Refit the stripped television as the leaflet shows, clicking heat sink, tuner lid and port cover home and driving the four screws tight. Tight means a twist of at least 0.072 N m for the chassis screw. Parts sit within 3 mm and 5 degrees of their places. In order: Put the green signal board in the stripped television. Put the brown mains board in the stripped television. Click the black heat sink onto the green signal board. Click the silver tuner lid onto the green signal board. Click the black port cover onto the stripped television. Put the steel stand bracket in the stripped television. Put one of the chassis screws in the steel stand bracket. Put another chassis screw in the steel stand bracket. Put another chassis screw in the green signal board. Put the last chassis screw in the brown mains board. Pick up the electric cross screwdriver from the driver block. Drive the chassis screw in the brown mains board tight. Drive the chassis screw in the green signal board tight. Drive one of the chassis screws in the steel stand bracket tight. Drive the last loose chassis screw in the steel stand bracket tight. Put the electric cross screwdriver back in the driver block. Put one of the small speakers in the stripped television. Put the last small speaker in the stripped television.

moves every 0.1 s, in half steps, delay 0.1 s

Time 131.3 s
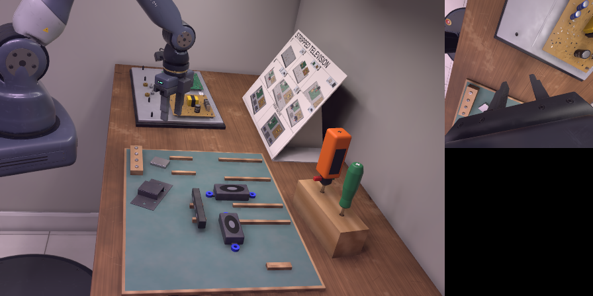C529 R484642537500600501552499585046e442513516

R492510363498470500500
R492514372498470500500
R492526388498474500500
R493540408498480500500
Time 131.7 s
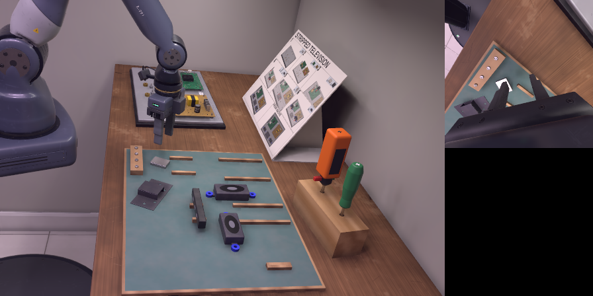C529 R482646509500600501533499594046e444512503

R497538449498488502500
R501528480
R501514496
R500504500
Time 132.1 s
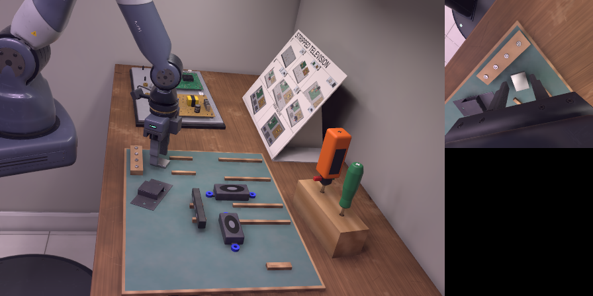C529 R482652502499600501528500596046e450515500

hold
hold
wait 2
R500500500
R500502502
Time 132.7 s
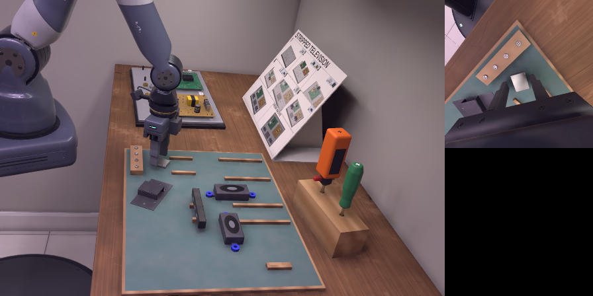C529 R482652502499600500528500596046e450515500

hold
R500500500
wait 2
R500510500
R500520500
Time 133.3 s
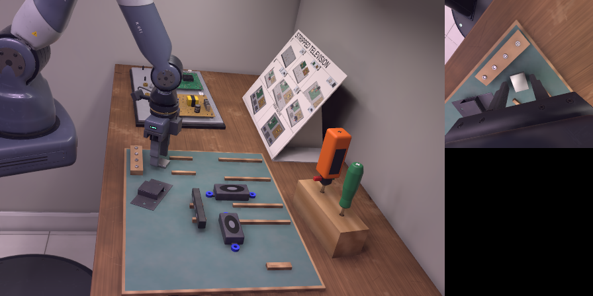C529 R482652502499600500528500596046e451516500

R500516500
hold
hold
R500500498500500498460
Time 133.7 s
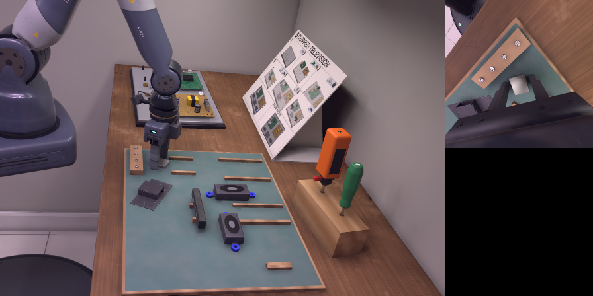C529 R482655502499600500528500596046e453517500

R500500498500500498460
R500500500500500500460
R500500502502500500463
hold
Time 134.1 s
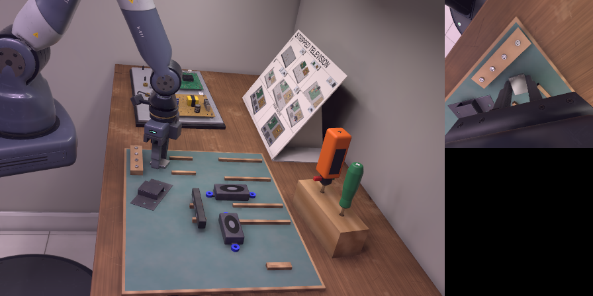C529 R482655502500600501528499596031e453517500

R498500498500500500500
hold
hold
R500490500
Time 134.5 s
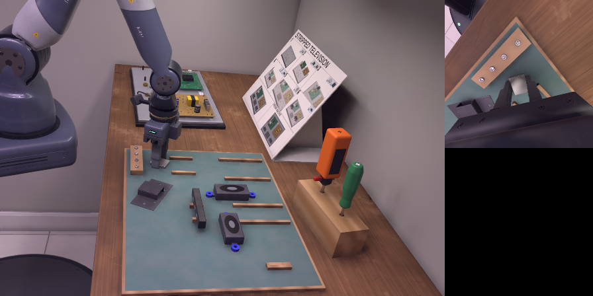C529 R482655502500600501528499596030e453517500

R500476500
R499450504
R498430514500502500500
R497428546500510500500
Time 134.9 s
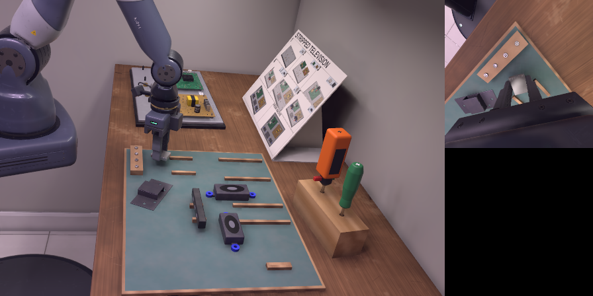C529 R482645504500600501528499596030e443512500

R498438583500518500500
R498460611500522500500
R496480625502526500500
R495494631502528500500
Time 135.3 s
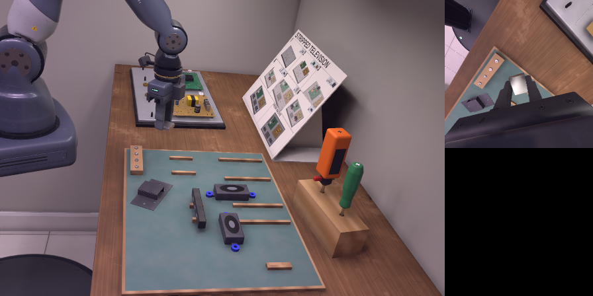C529 R482636525500600500543500590030e435509509

R495500629502528500500
R497502631502526500500
R497502631502526500500
R497504629502528500500
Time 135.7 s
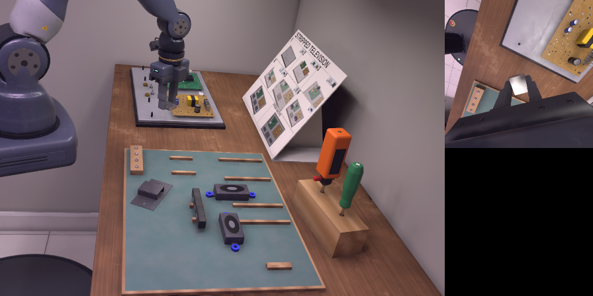C529 R481636554500600499560500580030e436512522

R496504627502528500500
R495504631502528500500
R498502627502526500500
R498502627502526500500
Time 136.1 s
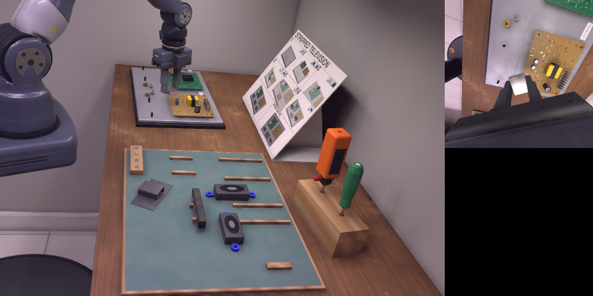C529 R480636582500600499576500565030e438519537

R498504627502528500500
R496504625502528500500
R496502627502526500500
R496500627502526500500
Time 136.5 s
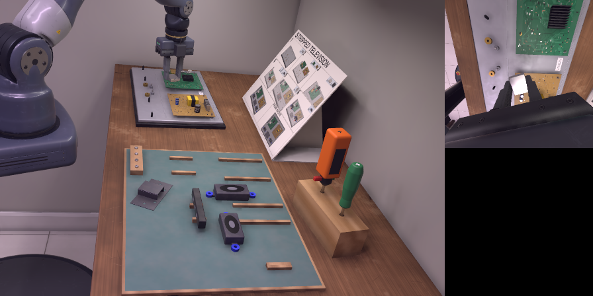C529 R479637610500600499588500548030e439530553

R496502623502526500500
R498504625502528500500
R498510623502526500500
R498524599502520498500
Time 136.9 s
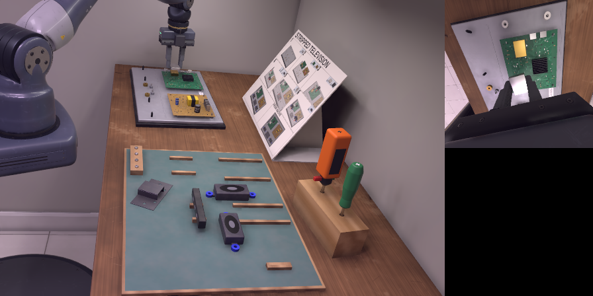C529 R478638638499600499596501530030e441550568

R497536574502516498500
R500532540502510500500
R502520512
R500508500
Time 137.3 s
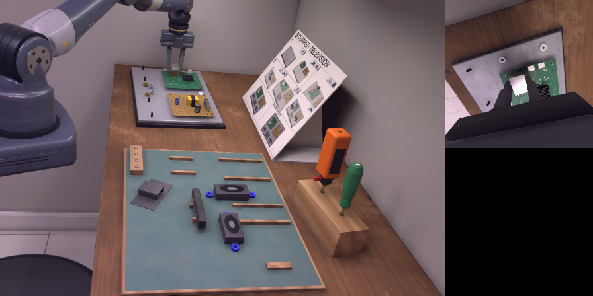C529 R478645649500600500598500522030e441564575

hold
R500498498
hold
hold
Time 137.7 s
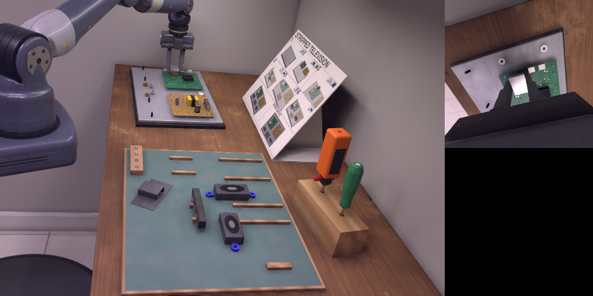C529 R478646649500600500598500522030e441565575

R501500496
R501500494
R501502494
R501502496
R501508496
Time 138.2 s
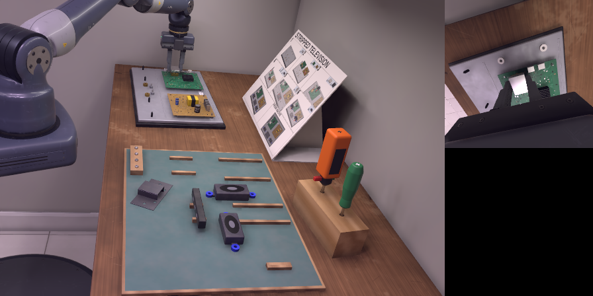C529 R478646648500600500598500522030e441565575

R501508496
R499508496
hold
R499508496500500500500
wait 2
R499500496
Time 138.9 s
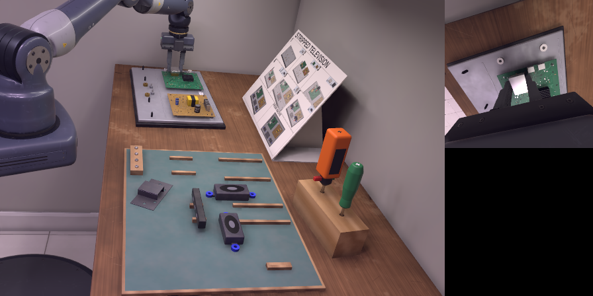C529 R478647648500600500598500522030e441565575

R499492496
R500490498
R500492498
hold
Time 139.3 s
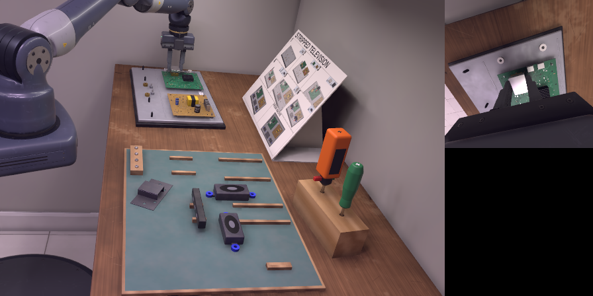C529 R478646648500600500598500522030e441564575

hold
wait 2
R499496496
hold
hold
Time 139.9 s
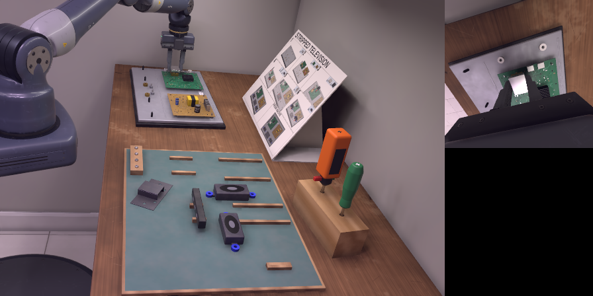C529 R478645648500600500598500522030e441564575

hold
R498498498
R498500498
R498502498
R498504498
R498508498
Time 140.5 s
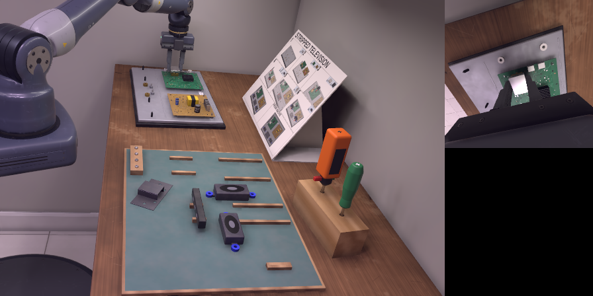C529 R478646648500600500598500522030e441564575

R498510498
hold
hold
hold
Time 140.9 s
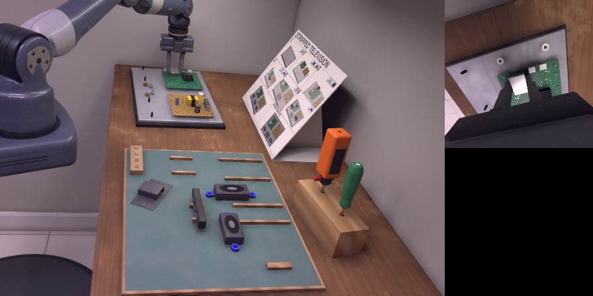C529 R478648648500600500598500522030e441565575

R500504498
R500512498
R500518498
R498526498
hold
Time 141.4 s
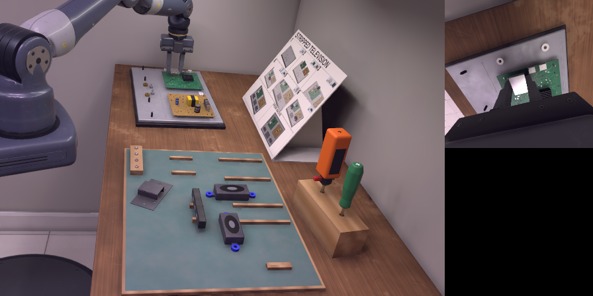C529 R478648648500600500598500522030e441565575

hold
R498524498
hold
R498522498
R498510498
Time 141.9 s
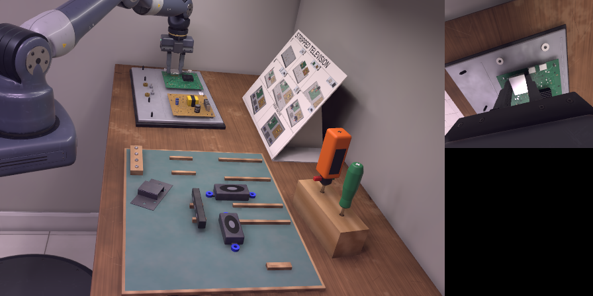C529 R478648648500600500598500522030e441566575

R498498498500500500512
R498494498
hold
hold
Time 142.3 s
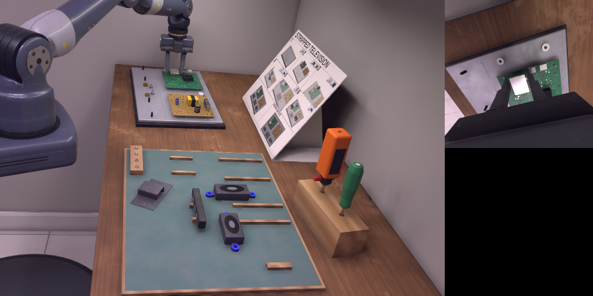C529 R478648648500600500598500522042e441565575

hold
hold
R501490496
R501480490
R505468466498500500500
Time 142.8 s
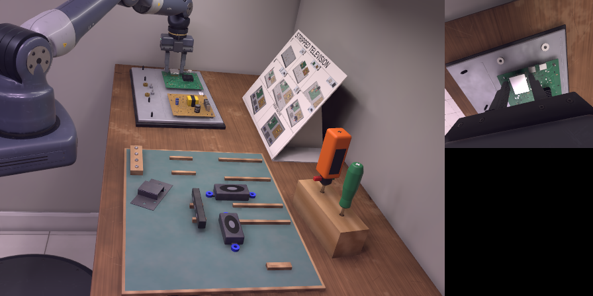C529 R478647648500600500598500522042e441563575

R509460439
R514468403496502499500
R518484375494502499487
R522494364492500499500
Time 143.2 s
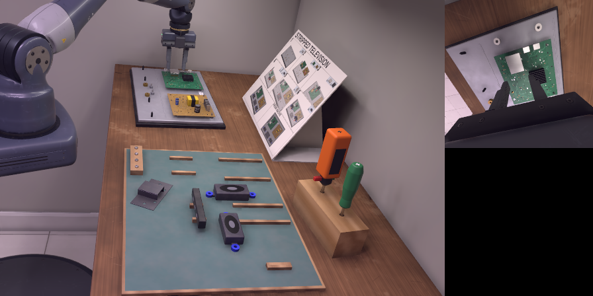C529 R480640632501600498598500521042e442545564

R520498361492500499500
R520500363492500499500
R520500365492500499500
R520500365492502499500
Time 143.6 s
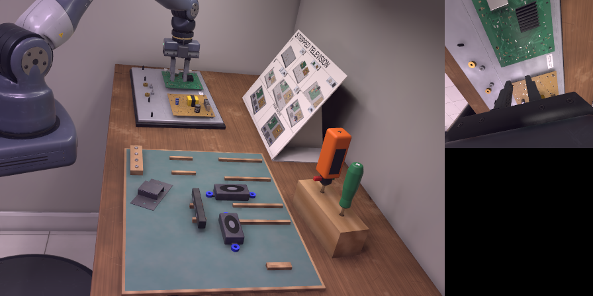C529 R485640602502600493598500521029e443531550

R520500365492502499500
R522500366492500499500
R522500366492500499500
R520498361492500499500
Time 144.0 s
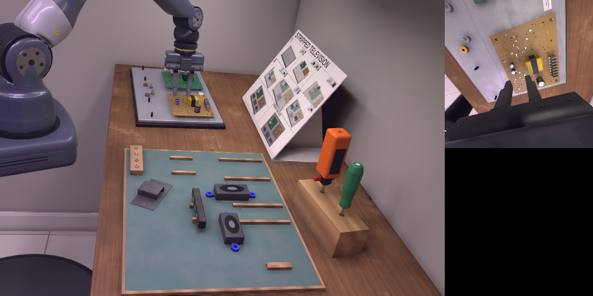C529 R490640573503599488598500521029e445523537

R520498363492500499500
R521500368492502497500
R522500364492502497500
R522500362492500499500
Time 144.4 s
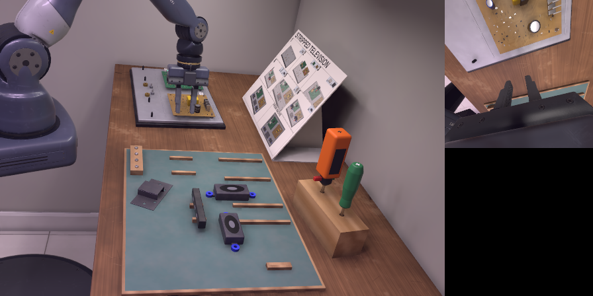C529 R495640544504598483598500520029e447518523

R522500364492500499500
R522500366492502499500
R522498364490502499500
R522500366490500499500
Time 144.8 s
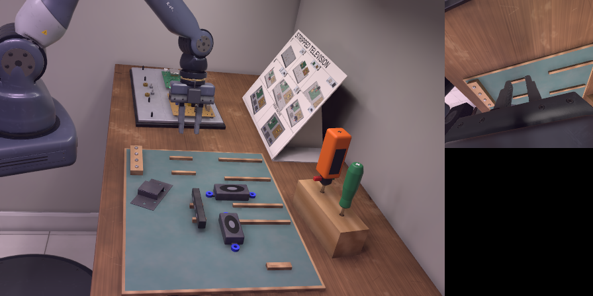C529 R500641514504597478598500519029e449516510

R522500364492500499500
R524500362492500497500
R524500364492500497500
R523500368492502499500
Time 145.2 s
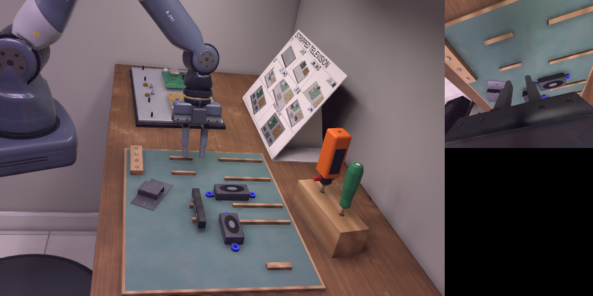C529 R505641484505596473598500519029e452517497

R523502368490502499500
R518512389
R514520417494500499500
R509522453
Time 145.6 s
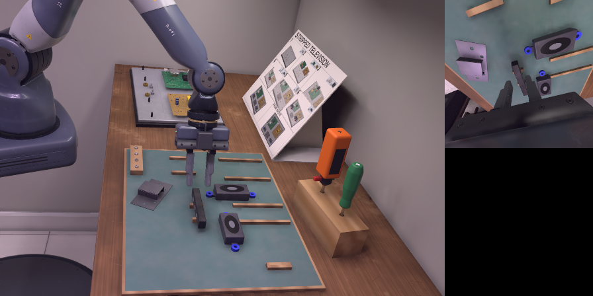C529 R509643459505595469598500518029e456521486

R504518484
R503508496
hold
hold
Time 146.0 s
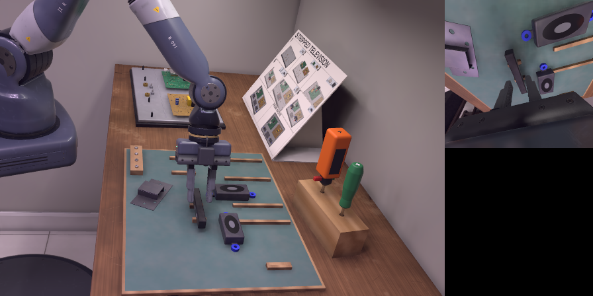C529 R510646454506594467598501518029e458522485

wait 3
R500500502
hold
R500500502
hold
hold
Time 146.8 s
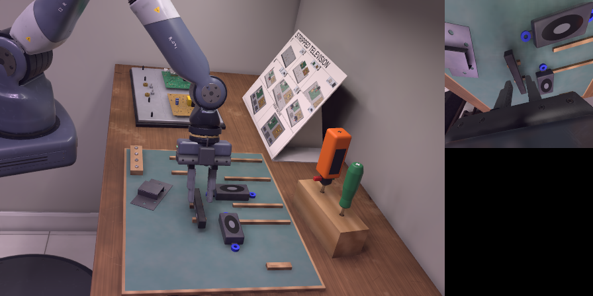C529 R510646455506594467598501518029e458522485

R498510500
R496518499
R498518500500502500500
R498514500
hold
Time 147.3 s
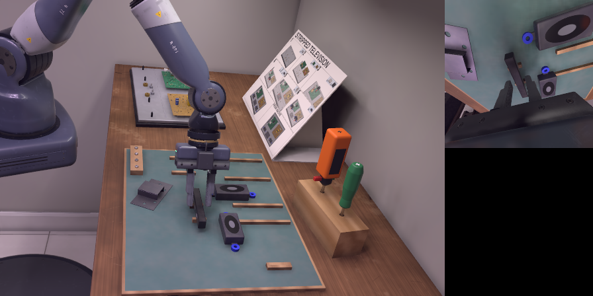C529 R510650455505594467598501518029e460524484

R498502500
hold
hold
R500498500500500498470
hold
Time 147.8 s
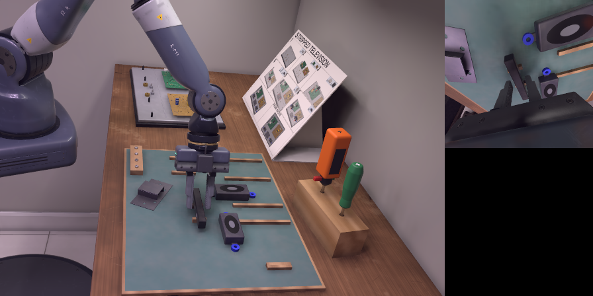C529 R510650455505594467598501518029e460525484

R498498500500500500500
hold
hold
R500500502
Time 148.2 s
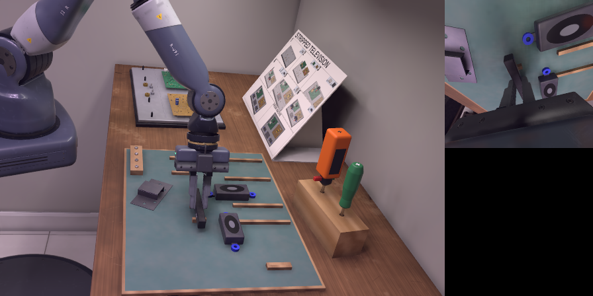C529 R510650455506594467598500518014e460525484

hold
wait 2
R498492500
R498482500
R497460508500498500500
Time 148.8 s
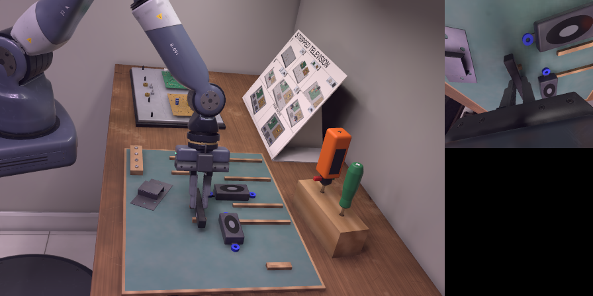C529 R510649455506594467598500518014e459524485

R497444524500494500500
R493440562500486500500
R486450599500478500500
R482468623500474500500
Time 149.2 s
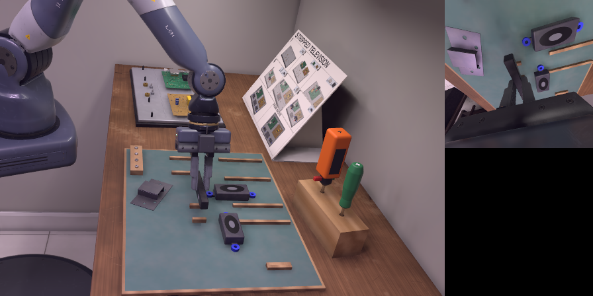C529 R509638464508594467597500525014e450516492

R483486629500472500500
R485496629500470500500
R484500627502470500500
R483502631502470500500
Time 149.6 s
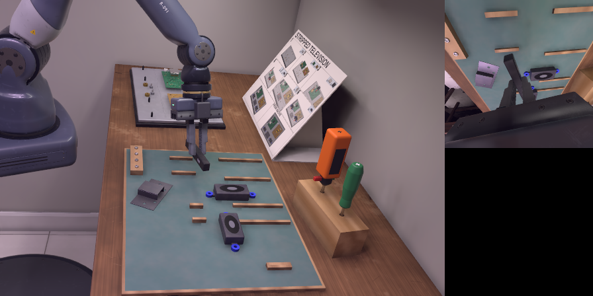C529 R505635492515594469589500545014e444512505

R483504633502472502500
R483504633502472502500
R483502629502470500500
R481502631502470500500
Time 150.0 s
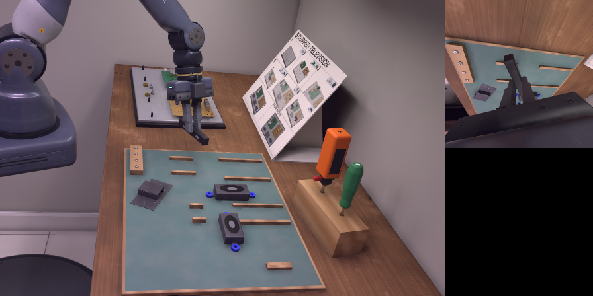C529 R501635521521594473577501564014e441513517

R483502631502470500500
R483502633502470500500
R483502631502470500500
R483502629502472500500
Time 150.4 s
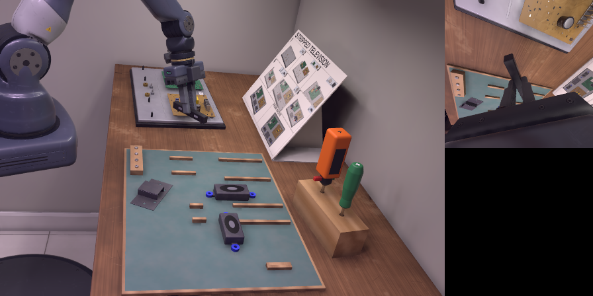C529 R497635549526594479561501579014e439516529

R483502631500472500500
R483502633500470500500
R483502629502470500500
R483500629502470500500
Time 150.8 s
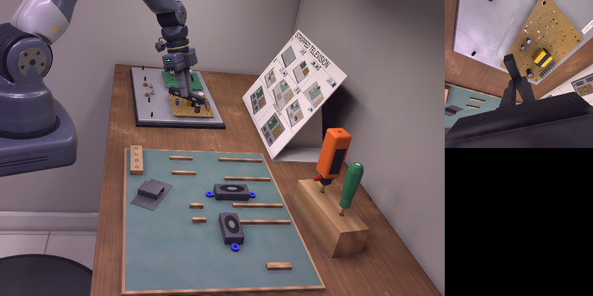C529 R493636578530594485542501591014e437521542

R481500629502470500500
R482500627502472500500
R483500629502470500500
R481500629502470500500
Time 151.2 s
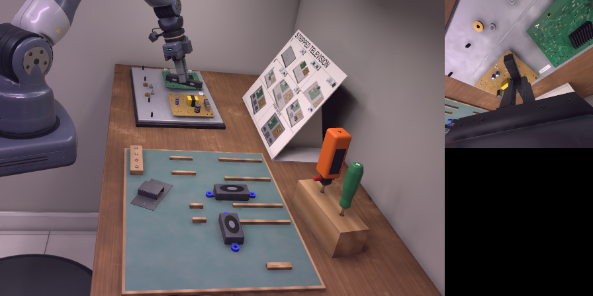C529 R489636607533594492521501598014e435531556

R482500627500470500500
R482500625500472498500
R481502629502470498500
R484504625502472500500
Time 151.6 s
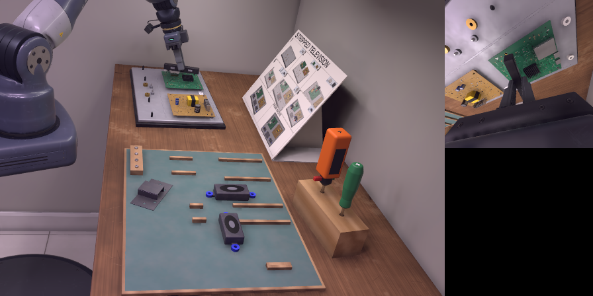C529 R484637640534594501495501600014e433545569

R484510621502472500500
R487524591502478500500
R491534559502486500500
R498528528502494498500
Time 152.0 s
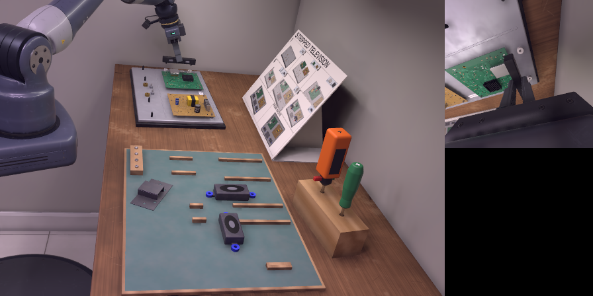C529 R480641659532594506480501598014e433566580

R499520510
hold
hold
R501498496500498500500
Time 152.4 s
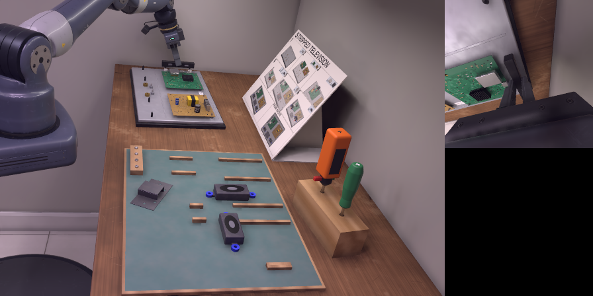C529 R480645662533594507478500598014e433569581

hold
hold
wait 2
R501496496
hold
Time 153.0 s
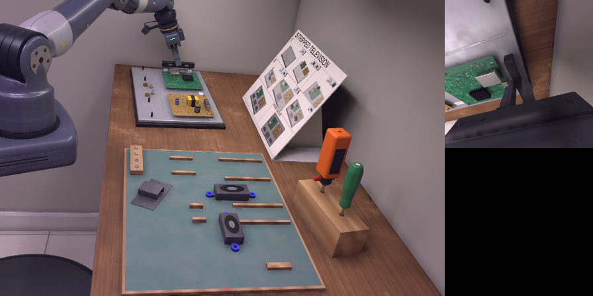C529 R480645662533594507478500597014e433569580

R501496496
hold
hold
R498500498500502500500
R499504496
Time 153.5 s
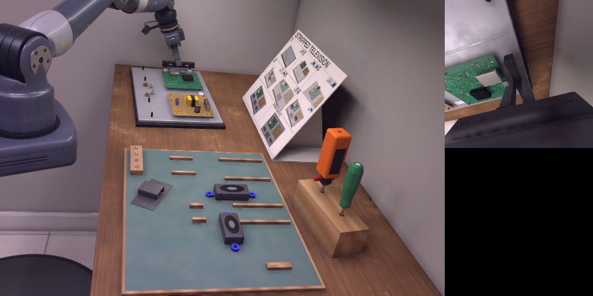C529 R480645662533594507478500598014e433569580

R501508496
R500510498
hold
hold
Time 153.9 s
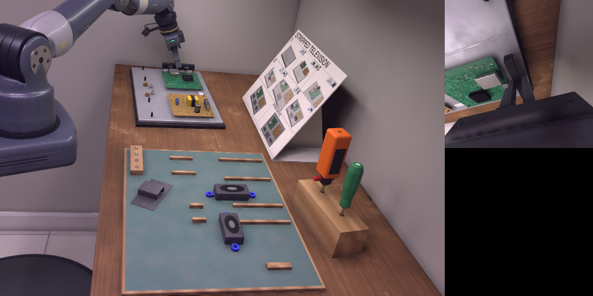C529 R481647662533594507478501598014e433570581

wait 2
R499506496
R499514496
R499522496
R499528496
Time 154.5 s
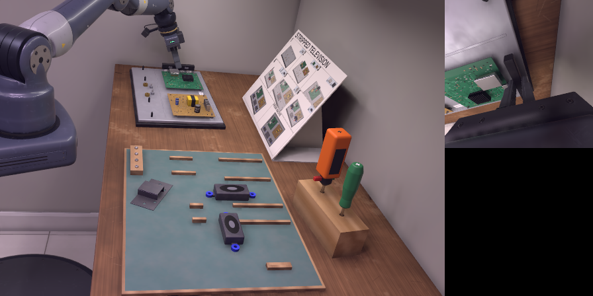C529 R481647662534594507478500598014e433570581

R499530496
hold
hold
R500512498
R500500498500502502512
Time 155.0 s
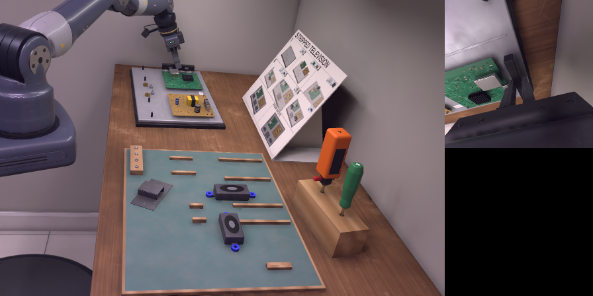C529 R481648662533594507478500598014e433571581

R499496496
R501494496500500500500
hold
hold
